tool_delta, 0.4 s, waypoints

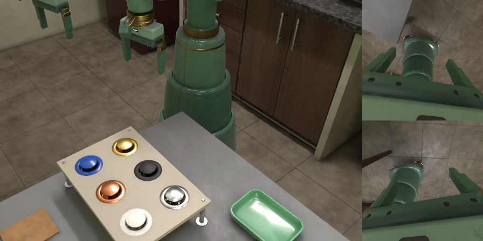R -387 519 1058, 0 100 0, -81 0 58, 110. L -98 527 874, 0 100 0, -81 0 58, 110. Base. Camera 1481, 0 64 77, 100 -1 0

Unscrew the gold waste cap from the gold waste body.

R500501500 L500501500500500500500 B524533390
